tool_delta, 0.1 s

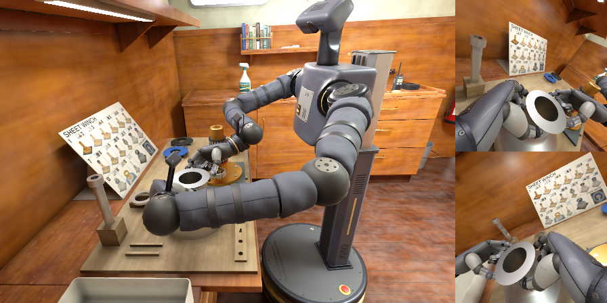R -107 365 614, -41 48 -78, -89 0 46, 41, tips 12 8 124, 14 84 126, 7 43 71, -10 40 63, -21 39 57. L -141 363 545, 41 47 78, 89 0 -46, 43, tips 12 -7 124, 14 -87 125, 6 -43 73, -10 -40 65, -22 -39 58. Base. Camera 510, -2 43 90, 100 4 0

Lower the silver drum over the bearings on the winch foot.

R509500498500501500485t504506500i502494500m500500497r500500498l500501498 L508500498500500500485t505491500i502510500m500500497r500500497l500500498
